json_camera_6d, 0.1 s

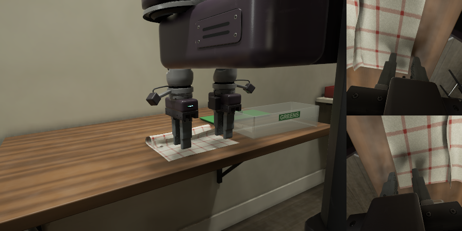R 154 53 713, 3 97 22, -48 -18 86, 30. L 25 73 642, 4 98 22, 48 17 -86, 30. Base. Camera 250, -4 -98 -22
{"right": {"position": [0.154, 0.053, 0.713], "rotation": [-0.876, 0.135, -0.463, -0.481, -0.182, 0.858], "gripper": 0.030}, "left": {"position": [0.025, 0.073, 0.642], "rotation": [0.878, -0.140, 0.457, 0.476, 0.171, -0.862], "gripper": 0.030}, "base": [0.000, 0.000, 0.000]}

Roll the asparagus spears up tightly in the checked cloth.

{"right": {"position": [0.154, 0.055, 0.713], "rotation": [-0.876, 0.134, -0.463, -0.481, -0.181, 0.858], "gripper": 0.030}, "left": {"position": [0.024, 0.074, 0.643], "rotation": [0.878, -0.140, 0.458, 0.477, 0.172, -0.862], "gripper": 0.030}, "base": [0.000, 0.000, 0.000]}
